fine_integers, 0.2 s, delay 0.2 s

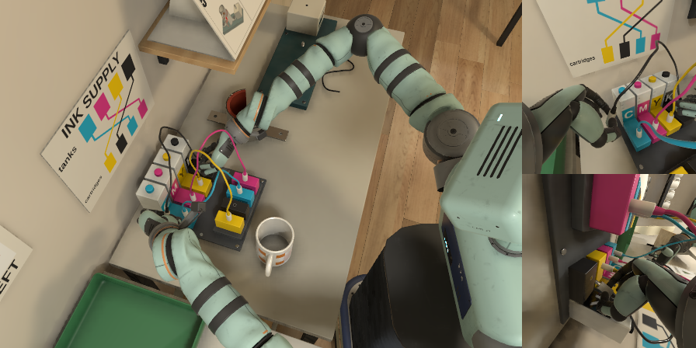R 659 -287 863, 81 -15 -57, 18 98 0, 3, tips 15 27 91, 15 48 92, 6 37 56. L 700 -111 935, -16 -53 -83, -96 29 0, 2, tips 14 -27 90, 15 -48 92, 6 -37 57. Base. Camera 500 253 1739, 0 -50 -87, -100 -1 0
65856,-28693,86343,2013,21725,-997,274,1537,2743,9069,1520,4819,9236,554,3735,5614,70013,-11086,93463,15598,-21123,4794,237,1448,-2748,9034,1517,-4836,9237,562,-3653,5665,0,0,0

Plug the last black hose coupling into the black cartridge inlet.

65910,-28517,86199,2000,21740,-982,0,1540,3062,8951,1565,4493,9092,553,3740,5633,70021,-11077,93472,15598,-21124,4794,0,1470,-3035,8932,1569,-4476,9049,559,-3741,5594,8,14,1
